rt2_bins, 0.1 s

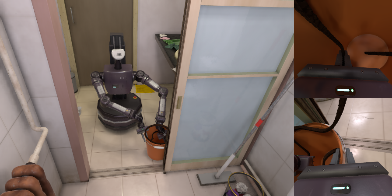R 601 235 242, 65 29 -70, 27 -95 -14, 20. L 557 445 144, 20 37 -91, 16 -93 -34, 4. Camera 1818 22 1556, -82 13 -56, 13 99 4

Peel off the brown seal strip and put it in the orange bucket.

0 128 128 128 128 128 128 221 128 129 123 128 128 128 254
